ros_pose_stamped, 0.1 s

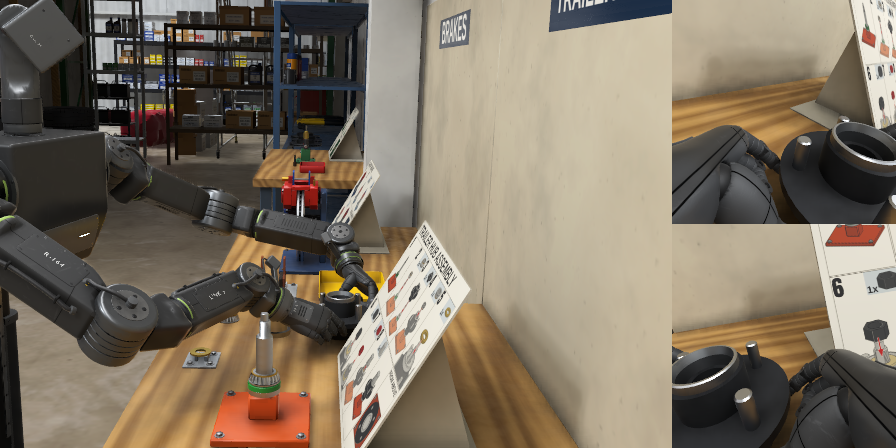R 540 220 871, 15 73 -67, 98 -20 0, 37, tips 13 5 105, 13 73 105, 5 37 62, -9 34 56, -18 32 50. L 564 340 871, -15 -73 -67, -98 20 0, 37, tips 12 -6 105, 12 -73 106, 5 -36 63, -8 -34 56, -18 -33 50. Base. Camera 872 -1096 1368, -23 95 -21, 97 24 2
right_pose: {position: {x: 0.5401, y: 0.2205, z: 0.8705}, orientation: {x: -0.706, y: -0.579, z: -0.317, w: 0.257}}
right_gripper: {position: 0.0373}
right_thumb: {thumb_x: 0.0126, thumb_y: 0.0051, thumb_z: 0.1047}
right_index: {index_x: 0.0129, index_y: 0.0734, index_z: 0.1055}
right_middle: {middle_x: 0.0051, middle_y: 0.0365, middle_z: 0.0624}
right_ring: {ring_x: -0.0086, ring_y: 0.0340, ring_z: 0.0556}
right_little: {little_x: -0.0176, little_y: 0.0325, little_z: 0.0503}
left_pose: {position: {x: 0.5644, y: 0.3398, z: 0.8714}, orientation: {x: 0.578, y: -0.707, z: 0.259, w: 0.314}}
left_gripper: {position: 0.0368}
left_thumb: {thumb_x: 0.0123, thumb_y: -0.0055, thumb_z: 0.1046}
left_index: {index_x: 0.0122, index_y: -0.0734, index_z: 0.1059}
left_middle: {middle_x: 0.0052, middle_y: -0.0364, middle_z: 0.0625}
left_ring: {ring_x: -0.0080, ring_y: -0.0337, ring_z: 0.0555}
left_little: {little_x: -0.0179, little_y: -0.0327, little_z: 0.0499}
base: {forward: 0.0000, left: 0.0000, turn_left: 0.000}

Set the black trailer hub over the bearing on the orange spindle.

right_pose: {position: {x: 0.5423, y: 0.2284, z: 0.8631}, orientation: {x: -0.707, y: -0.578, z: -0.316, w: 0.257}}
right_gripper: {position: 0.0269}
right_thumb: {thumb_x: 0.0131, thumb_y: 0.0142, thumb_z: 0.1047}
right_index: {index_x: 0.0134, index_y: 0.0644, index_z: 0.1055}
right_middle: {middle_x: 0.0051, middle_y: 0.0365, middle_z: 0.0604}
right_ring: {ring_x: -0.0086, ring_y: 0.0340, ring_z: 0.0536}
right_little: {little_x: -0.0176, little_y: 0.0325, little_z: 0.0488}
left_pose: {position: {x: 0.5619, y: 0.3306, z: 0.8623}, orientation: {x: 0.578, y: -0.707, z: 0.259, w: 0.314}}
left_gripper: {position: 0.0366}
left_thumb: {thumb_x: 0.0124, thumb_y: -0.0054, thumb_z: 0.1046}
left_index: {index_x: 0.0121, index_y: -0.0735, index_z: 0.1059}
left_middle: {middle_x: 0.0052, middle_y: -0.0364, middle_z: 0.0620}
left_ring: {ring_x: -0.0080, ring_y: -0.0337, ring_z: 0.0556}
left_little: {little_x: -0.0177, little_y: -0.0327, little_z: 0.0500}
base: {forward: -0.0001, left: 0.0001, turn_left: 0.001}
